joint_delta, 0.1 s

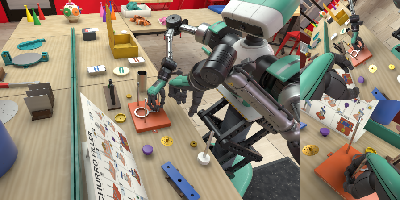R joints 107 65 -114 134 49 -42 78, 444 -87 52, -9 32 -94, 97 25 0, 17, tips 15 30 124, 24 58 125, 7 67 125, -10 40 62, -21 40 56. L joints 98 57 -54 93 119 -99 -42, 484 218 317, 0 0 -100, -3 100 0, 45, tips 15 -17 124, 23 -77 125, 6 -77 125, -10 -40 66, -21 -39 59. Torso joints 205. Base. Camera 736 606 690, -26 -74 -62, -95 30 4

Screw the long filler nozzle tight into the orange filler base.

R448450546543368295798485t501512497i499493498m500492497r500500497l500500498 L501499500500500500501501t500501500i500500500m500499500r500500500l500500500 B500500500
